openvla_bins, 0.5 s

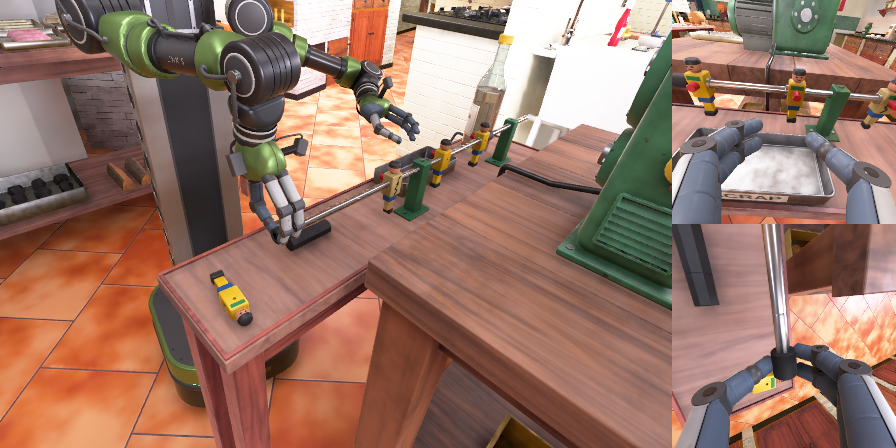R -85 11 574, 24 92 30, 66 7 -75, 18, tips 0 -18 144, 12 18 146, -12 18 146. L 171 -219 919, 62 71 -32, -72 36 -59, 46, tips 0 32 145, 12 -31 147, -12 -31 147. Base. Camera 466, 6 -81 -58

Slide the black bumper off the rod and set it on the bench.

91 131 150 143 121 138 7 128 128 128 128 128 128 128 128 128 128 128 128 128 128 128 94 128 128 128 128 128 128 128 128 128 128 128 128
